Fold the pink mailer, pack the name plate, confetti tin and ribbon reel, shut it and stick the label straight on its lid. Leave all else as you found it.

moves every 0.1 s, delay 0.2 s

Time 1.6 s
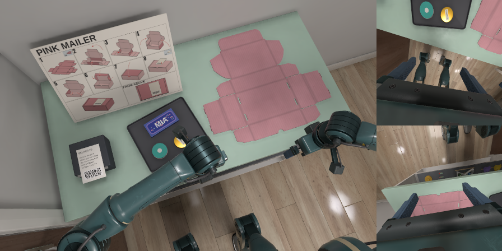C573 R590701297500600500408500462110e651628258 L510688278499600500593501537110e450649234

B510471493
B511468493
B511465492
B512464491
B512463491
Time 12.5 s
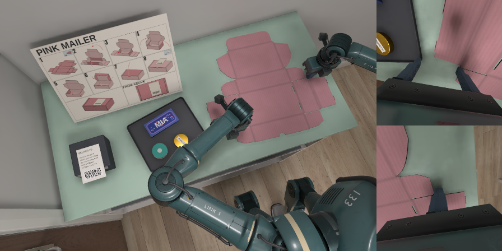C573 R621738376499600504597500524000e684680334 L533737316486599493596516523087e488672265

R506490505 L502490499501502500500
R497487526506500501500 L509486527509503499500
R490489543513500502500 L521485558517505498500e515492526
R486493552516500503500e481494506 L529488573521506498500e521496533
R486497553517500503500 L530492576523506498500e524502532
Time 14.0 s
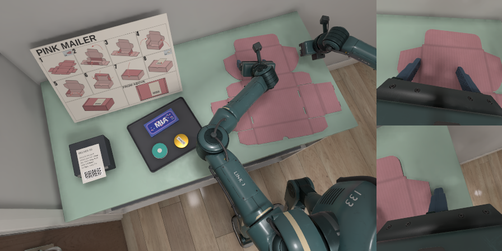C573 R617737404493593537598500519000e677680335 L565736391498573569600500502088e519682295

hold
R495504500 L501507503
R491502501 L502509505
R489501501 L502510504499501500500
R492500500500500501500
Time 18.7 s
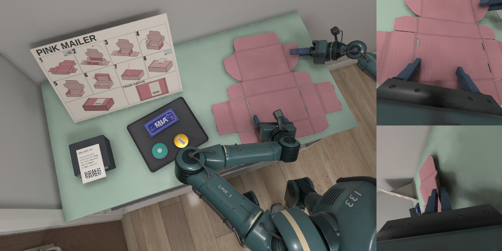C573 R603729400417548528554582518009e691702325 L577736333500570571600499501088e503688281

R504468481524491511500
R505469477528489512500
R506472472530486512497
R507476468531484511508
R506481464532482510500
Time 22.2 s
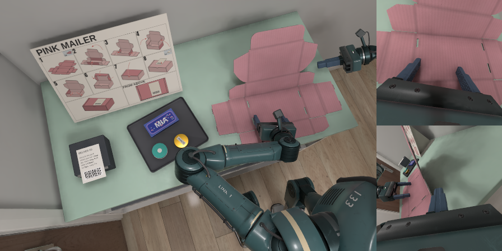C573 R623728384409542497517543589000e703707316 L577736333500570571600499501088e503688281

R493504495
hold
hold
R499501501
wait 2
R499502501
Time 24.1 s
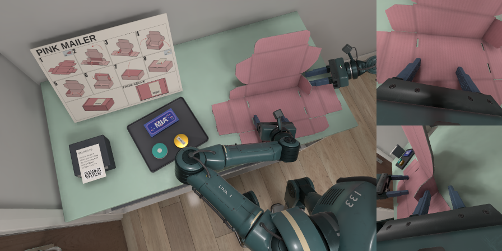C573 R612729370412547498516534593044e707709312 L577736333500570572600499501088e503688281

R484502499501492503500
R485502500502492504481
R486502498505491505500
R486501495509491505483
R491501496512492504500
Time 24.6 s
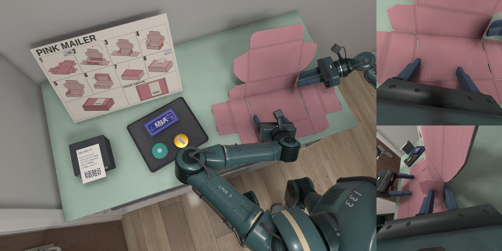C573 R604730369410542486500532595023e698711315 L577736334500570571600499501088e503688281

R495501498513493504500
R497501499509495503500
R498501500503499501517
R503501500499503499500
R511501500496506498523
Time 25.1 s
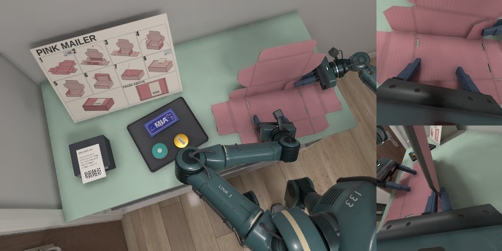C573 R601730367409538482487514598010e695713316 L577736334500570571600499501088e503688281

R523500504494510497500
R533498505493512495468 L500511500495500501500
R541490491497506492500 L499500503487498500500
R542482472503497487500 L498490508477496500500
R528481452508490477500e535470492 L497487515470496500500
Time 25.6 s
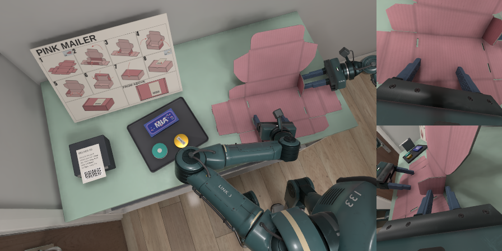C573 R612729367410543492502522597027e704711312 L577736334500572569600499502088e503688281

R511486439512485468500 L497493519466497498500
R501490434514483464500 L496504521466498497500
R498493435513484463500 L496512519470498498500
R493505439512487462500 L498515511482499499500
R486518446510491463500 L499514505
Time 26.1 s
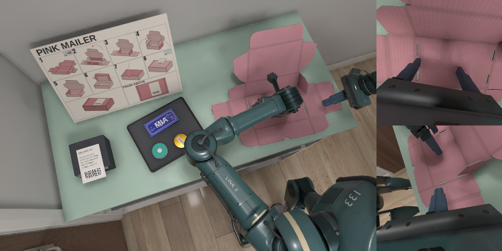C573 R622721338445583489488505599000e718697311 L575735342499598519600500507088e510679291

R481531456508495468500e432500537 L498511501
R482539469506498475500e441492528 L498509501
R490533485504499486500e465495514
R496520496e488501503
R500510501
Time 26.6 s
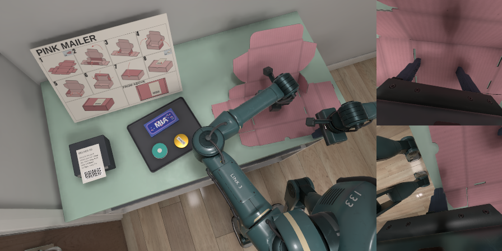C573 R615735315499600500478500598000e690694329 L575738344499600509600500507088e515680294

R500504501499500500500
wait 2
R499503500
R498504499
R498505499
hold
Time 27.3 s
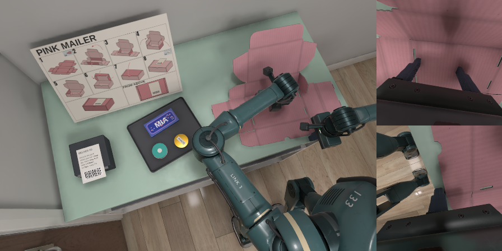C573 R615739314500600500478500598000e687694329 L575738344499600508600500507088e515680294

hold
R497504505
R496503511
R495501513502500501500
R497498509504501502500
R497494508507501504500
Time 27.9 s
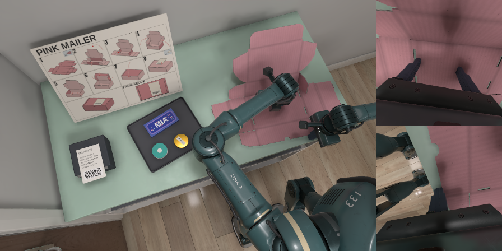C573 R614738316501600500478500598000e686694330 L575738344499600509600500508088e515680294

R497491507510500507500
R497490508512499510500
R497489509513498512500
R496489511511498514500
R496488512508497516500
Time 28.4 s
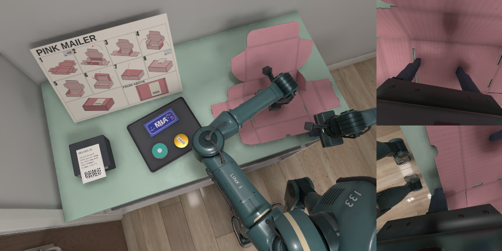C573 R614736318490598515478484596000e689693329 L574738345499600509600500508088e515680294

R498490511502496517500
R498491512496495517500
R497493514488495517500
R497493516482495517500
R497495518480497516500
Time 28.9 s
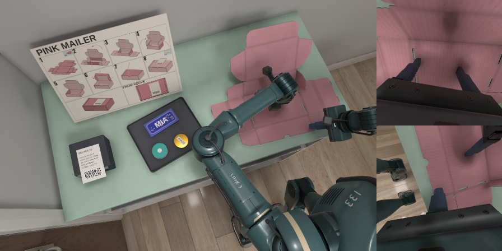C573 R612730324461591517479474594000e705692323 L574738345499600509600500508088e515680294

R496496519481498515500
R495496518486499514500
R495497517491500511500
R495501516495500506500
R495505517
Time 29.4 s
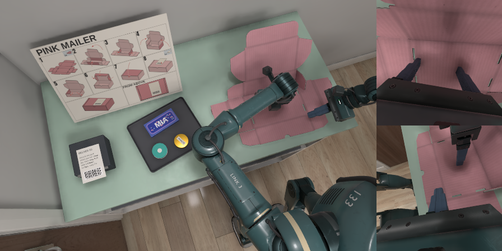C573 R610727333437577488479498598000e714692316 L574738345499600509600500508088e515680294

R496509516
R497510514
R499507508
R500502501
R505496489
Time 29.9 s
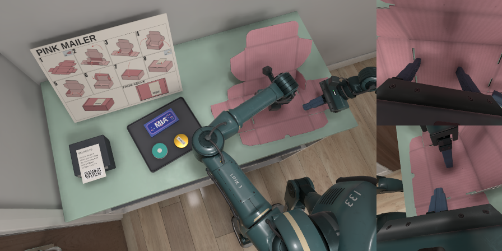C573 R607730341435575486479500598000e711694318 L574738345499600509600500508088e515680294

R512492479502500501500
R520498477509500505500
R526506480517499509500
R537512487521499508500
R543513494521499506500
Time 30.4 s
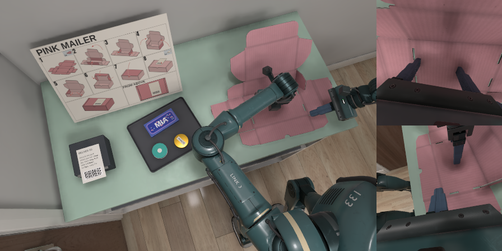C573 R614729333431572492479490597000e719693312 L574738345499600509600500508088e515680294

R529509499513499503500
hold
R500501501500500500500
hold
hold
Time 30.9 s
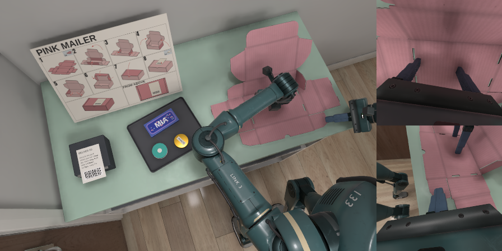C573 R627733331426567508480466592000e735684295 L574738345499600509600500508088e515680294

hold
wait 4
R491498490496501488500
R482496481492502476500e470516539
R478495478491504469500
R478496477491505466500
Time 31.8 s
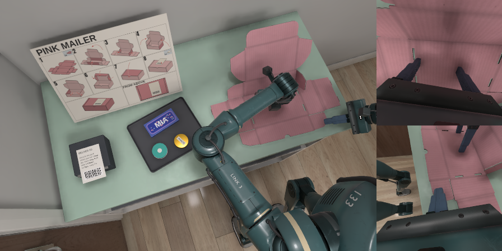C573 R625732328434575506476472593000e733686297 L574738345499600509600500508088e515680294

R480503478493504464500
R484514483496503465500
R491519489499502472500
R497517496501501484500
R499512504501500493500
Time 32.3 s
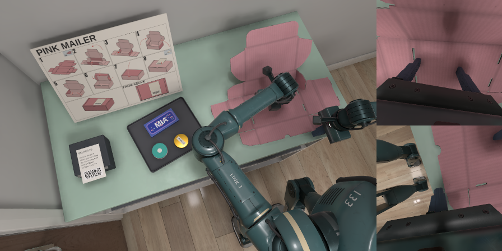C573 R615735317490599499474499597000e697694326 L574738345499600509600500508088e515680294

R498506510
R497501513501500500500
R497498511503500501500
R498495507507500503500
R497492506510500506500
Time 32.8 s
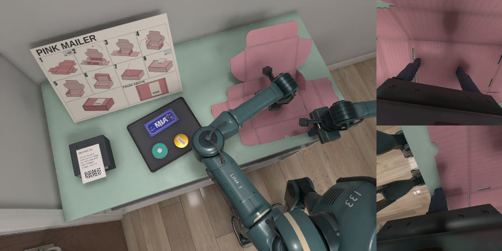C573 R614738319501600500475500597000e687694329 L574738345499600510600500508088e515680294

R497490507511500510500
R496490509512499513500
R496489510511498514500
R496489511508497516500
R497490511503496517500
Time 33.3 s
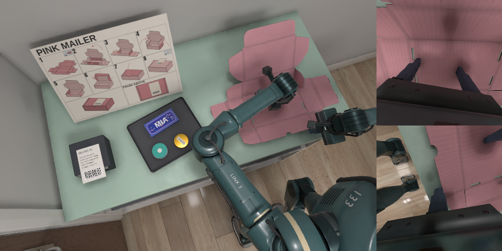C573 R614735321487598517475480595000e692693328 L574738345499600510600500508088e515680294

R497491512498495517500
R497492513491495516500
R497493515484495516500
R496494517480496516500
R495495519479498515500
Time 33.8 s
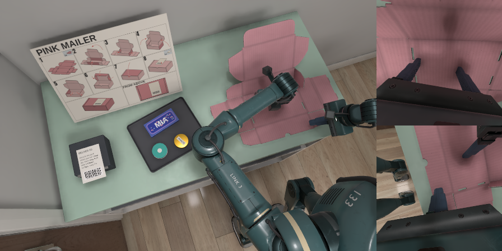C573 R612729327458590511475477594000e708692321 L574738345499600510600500508088e515680294

R495496518483499514500
R495497516488499512500
R494499515494500508500
R494503516
R495507516499500501500
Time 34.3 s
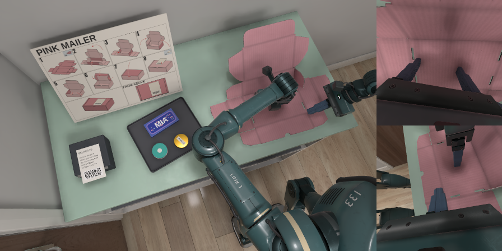C573 R609727337437576484475499597000e713693317 L574738345499600510600500508088e515680294

R496510515
R498509510
R499504504
R503498494
R509492482
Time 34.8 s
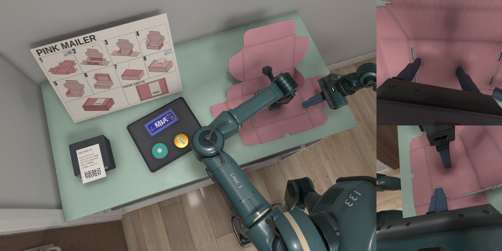C573 R607730343435574483475500597000e709696318 L574738345499600510600500508088e515680294

R518495477506500503500
R525503479514500508500
R534510486520499510500
R543513494522499508500
R536511499516499504500
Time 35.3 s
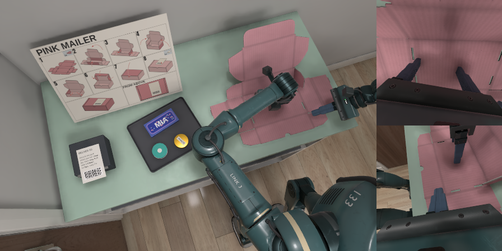C573 R614729335431572490475489596000e720694310 L574738345499600510600500508088e515680294

R516505500507499501500
R502502501
hold
hold
R494499493497501492500
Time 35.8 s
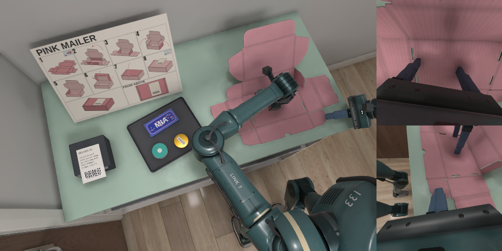C573 R627733334426567506476466591000e734686296 L574738345499600510600500508088e515680294

R486497483494502480500e479508529
R481496478493504471500
R480495476492505466500
R481500477493505464500
R484511481496504464500
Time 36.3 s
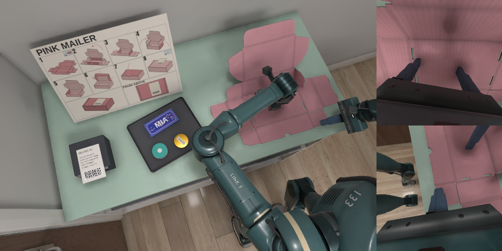C573 R622732326450587501471482594000e725690307 L574738345499600510600500508088e515680294

R489518487499502470500
R495518494501501480500
R499514501502500490500
R498507509
R497502512
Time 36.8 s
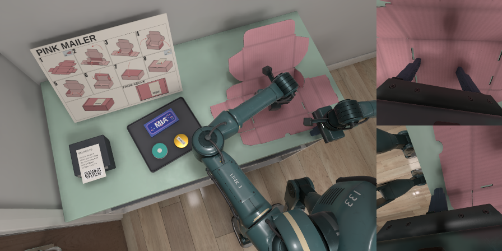C573 R616738319499600500471500596000e691695328 L574738345499600510600500508088e515680294

R497499510502500501500
R498496507505500502500
R497493507508500506500
R497491507510500509500
R496490508512499512500
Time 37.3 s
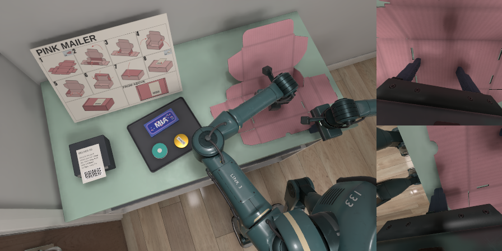C573 R615738322499600504471496596000e689694329 L574738345499600510600500509088e515680294

R495489509511498514500
R495489511509498516500
R497490510504497517500
R498491511499495517500
R497491513493495516500
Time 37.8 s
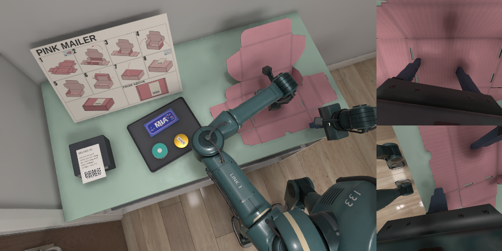C573 R614733326476595520472474592000e698693326 L574738345499600510600500508088e515680294

R496492515485495516500
R495493516480496515500
R495495518479497515500
R494496518481498514500
R494497516486499512500
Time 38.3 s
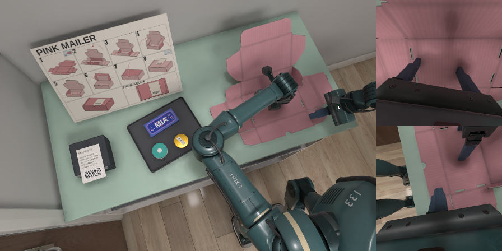C573 R612728333449586496471487595000e711692319 L574738345499600510600500508088e515680294

R494498513492500509500
R494502514
R495506516499500501500
R496509516
R497509512
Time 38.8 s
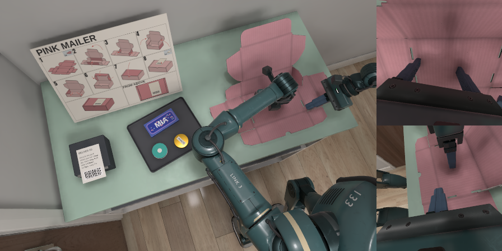C573 R609727341436575481471500596000e710695318 L574738345499600510600500508088e515680294

R498506506
R501501498
R508494486
R516493479503500502500
R524500478511500507500
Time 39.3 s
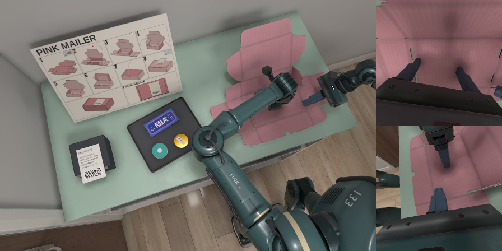C573 R608729344436575481471500596000e708697319 L574738345499600510600500508088e515680294

R531508484518499511500
R541513493521499510500
R540513500518499506500
R523507501510500503500
R506502501503500501500
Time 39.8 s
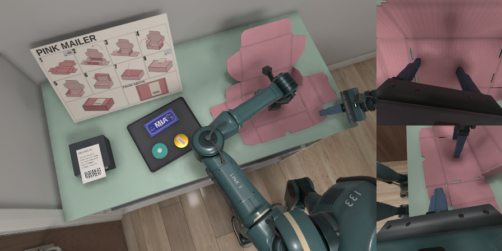C573 R625732336427568499473471592000e728692302 L574738345499600510600500508088e515680294

hold
hold
L501496496
L502484497498498499460
L508482504496483493460
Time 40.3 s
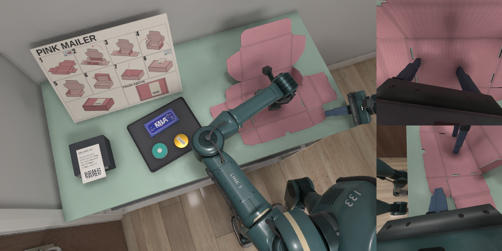C573 R628733337425567503473466590000e733688297 L574738345499600509600500508088e515680294

R499500498500500499500 L514492507492468487460
R494500493498501492500 L518499509490461485460
R489498487496501485500 L519498511490460484460
R486497485496502482500e479506527 L518498511490460484464
R486497485496502481500 L518498512490460484500
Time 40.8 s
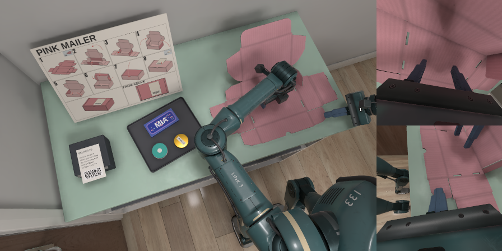C573 R626733335431572502471470591000e732688298 L581733348515599500584487553057e517680295

R487497485496502481500 L518498512490460485500
R487496484497502481500 L518497513490460485500
R487497484497503481500 L518497513490460484500
R487499485497503481500 L517499514490460484500
R487502485497502481500 L515507513491463486500
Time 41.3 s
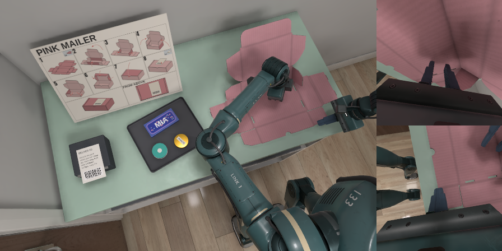C573 R619731326460592499466487593000e717692314 L591731354542591504521486597025e519687295

R487506486498501482500 L513515511493469488500
R488513489500501483500 L508517506496481492500
R489519493502501486500 L502514502498493497500
R492518496503500490500 L500511500
R495514498502500494500 L500509500
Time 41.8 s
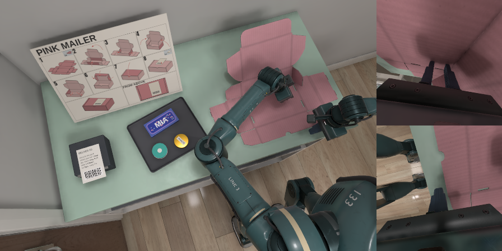C573 R613735319492600498468500595000e692694328 L597737360555582519468500595025e519695291

R497508500501500497500
hold
hold
R497504506 L500511500
R495503512 L501512500
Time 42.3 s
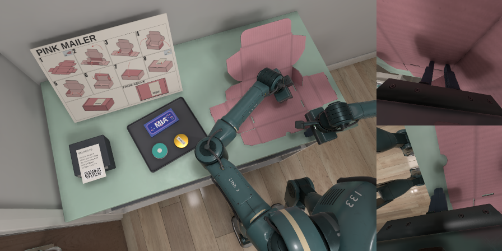C573 R611738318501600501468499595000e684696329 L597737360555581519468500595025e519695291

R495503513
R497502510
R498500507502500501500
R498498507504500502500
R498495508507500505500
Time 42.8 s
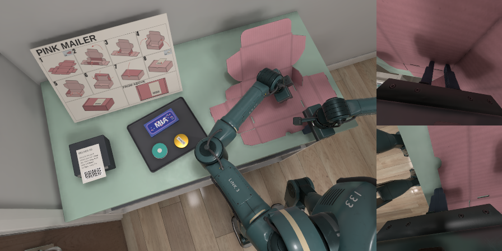C573 R610738321501600500467500595000e683695330 L597737360555581519468500595025e519696291

R497491508510500508500
R497489510512500512500
R497489511511499514500
R497489513509498516500
R498489515507497517500
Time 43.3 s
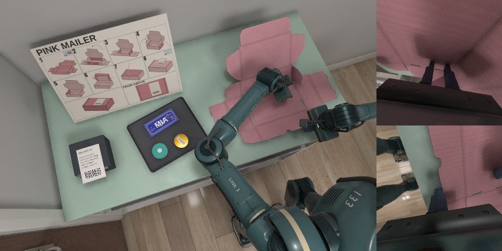C573 R609735323489598513468484593000e687694329 L597737361555581520467499594025e519696291

R500489518502497517500
R501489520496496517500
R502492517487495516500
R503492516483496515500
R501494511488498510500
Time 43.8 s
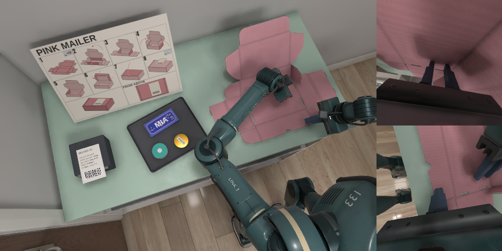C573 R609730329460591511468475591000e703694323 L596737361555581520467499594024e519696291

R500497505
R500500501499499500500
hold
R500500500500500500500
hold
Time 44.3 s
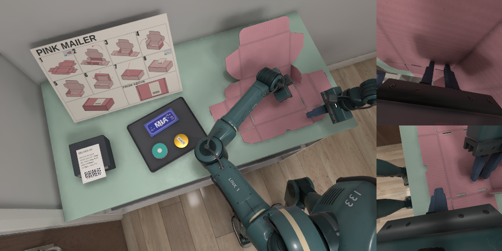C573 R609728333450587497468485593000e709693320 L597737361555581520467499594024e519696291

R501501501501498499500 L501510495
R508501504506488495500 L502498495
R515501506511478491500 L501485495499504503540
R519501507514472489500 L496483495504516507540
R519501507515471489500 L489491492508530513540
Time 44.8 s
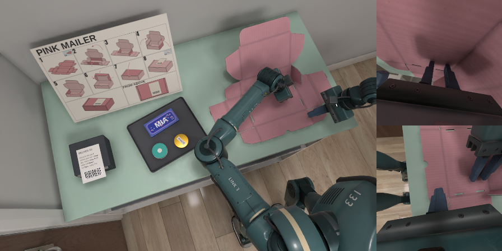C573 R612728334454589497456481588000e709692320 L597736360555582518468500595025e519695291

R519501508515471489500 L486499491508537516540
R520501508515471489500 L485500492509538516540
R520500508514471489500 L485500492509538516535
R519500508514471489500 L484500492509538516500
R518500509515471489500 L484499493509538516500
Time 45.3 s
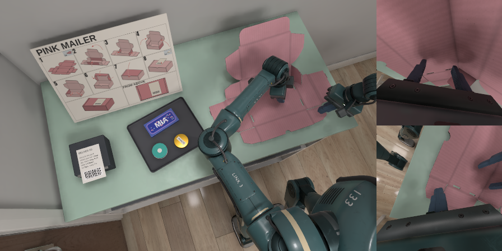C573 R622728338473596504415474546000e709687322 L591733356539592503526485595067e521687295

R518500509515471488500 L485499493509538516500
R518500509515471488500 L485499494509538517500
R517504509514472489500 L485501495509537516500
R514515508512476491500 L486509496508534514500
R509525505510482493500 L488516497507528512500
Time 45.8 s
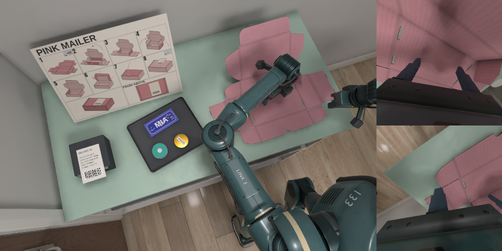C573 R632729343487597520401489489000e712683321 L582732352511599502585490552088e522680298

R504524502506489496500 L493518498504517507500
R501517500 L498515499
R500509500 L499512500
L500510500
L500511500
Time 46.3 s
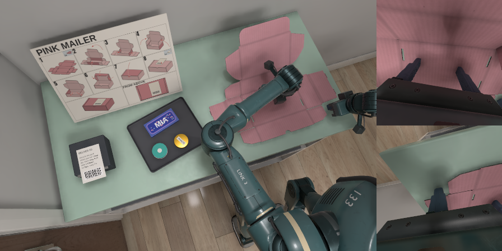C573 R635738345490595530406500466000e715685319 L578738351498600509598500519088e521679298

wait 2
R495504496498501500500
R490502493
R488502492
R491501494
R494498497499501503500
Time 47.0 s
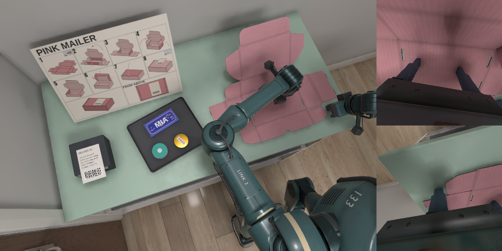C573 R633738343490595530406501467000e713685320 L578738351498600509598500519088e521679298

R496494499498501506500
R495491500495500512500
R494490499494500517500
R492490498493500520500 L500511500500499500500
R490490497492500522500
